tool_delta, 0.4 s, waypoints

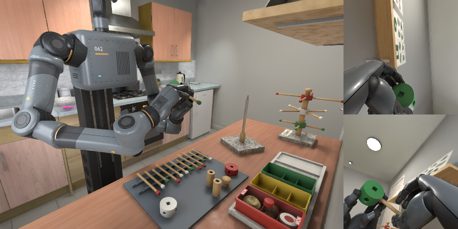R 32 128 589, 60 25 76, 40 -92 -1, 22, tips 16 28 123, 25 66 124, 6 66 124, -13 40 66. L 17 107 671, -43 -76 -49, -90 37 22, 46, tips 16 -13 123, 26 -75 124, 6 -75 124, -14 -43 56. Base. Camera 474, 0 30 95, 100 0 0

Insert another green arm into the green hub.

R497438495532491496499t500500500i500500500m500501500r500500500 L505505493492497529485t507456487i499519495m500520493r500500500 B500500500
